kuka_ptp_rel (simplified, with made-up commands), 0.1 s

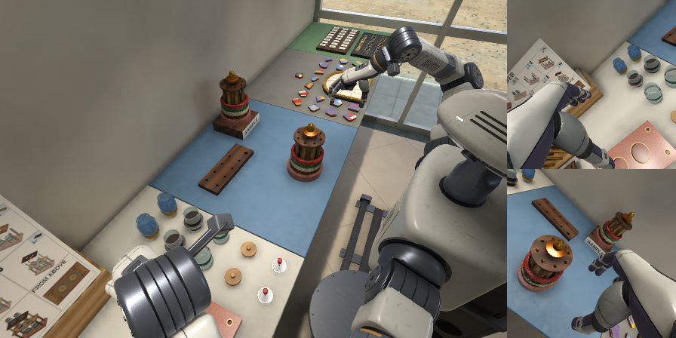R joints 132 83 -91 128 100 -85 32, 397 -298 279, 2 0 -100, 95 30 2, 79, tips 15 0 124, 24 94 125, 7 94 125, -10 40 66, -22 39 60. L joints 8 94 36 105 95 -96 18, 411 470 329, 0 0 -100, -100 0 0, 96, tips 15 12 123, 21 -106 124, 4 -106 125, -13 -107 122, -28 -104 102. Torso joints 574. Base. Camera 181 495 792, 42 -53 -74, -80 -60 -3

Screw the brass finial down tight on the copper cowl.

R: PTP_REL {A1 0.06, A2 0.25, A3 0.18, A4 -0.05, A5 0.16, A6 -0.22, A7 -0.25}
R: GRIP(79.8)
L: PTP_REL {A1 0.04, A2 0.00, A3 0.03, A4 0.06, A5 0.01, A6 -0.05, A7 0.05}
